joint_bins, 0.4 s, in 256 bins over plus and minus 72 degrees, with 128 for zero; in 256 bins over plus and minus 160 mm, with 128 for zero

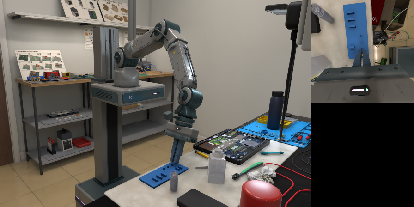R joints 7 66 -15 75 -9 34 -97, 656 -251 30, 3 -34 -94, -100 -2 -2, 5. Torso joints 554. Base. Camera 1150 -848 409, -69 69 -23, 70 71 2

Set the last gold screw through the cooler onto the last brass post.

128 127 128 128 128 128 128 16 128 128 128 128
